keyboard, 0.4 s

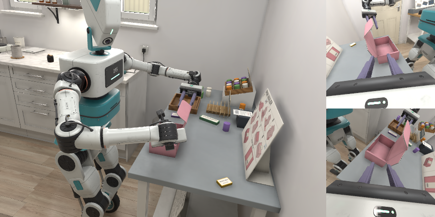R 64 559 865, 8 63 77, 97 -22 8, 48. L 161 555 1235, -31 43 -85, -94 1 34, 48. Base. Camera 1554, 3 42 91, 100 -7 0

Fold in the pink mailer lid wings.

R> d28 s10 i14 e15 j9 L> d19 r2 s32 k9 q10 j16
